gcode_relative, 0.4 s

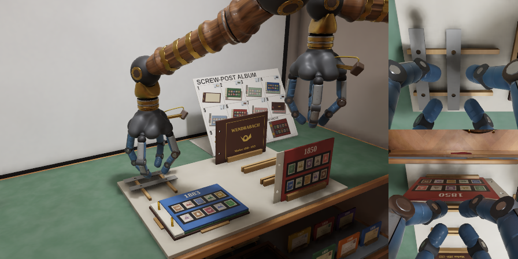R 453 -193 236, 0 0 -100, 71 71 0, 28, tips 0 -24 179, 23 0 179, 0 24 179, -24 0 179. L 714 159 75, 0 0 -100, -71 -70 1, 52, tips 0 36 179, 35 0 179, 0 -35 179, -35 0 179. Base. Camera -116 474 506, 82 -45 -34, -49 -87 -2

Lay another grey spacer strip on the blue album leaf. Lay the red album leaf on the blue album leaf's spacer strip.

T1 G91 G1 X0.7 Y0.9 Z-31.2 A0.0 B0.0 C0.0 S28.2
T2 G91 G1 X-0.8 Y0.2 Z-19.3 A0.3 B-0.4 C0.0 S52.3
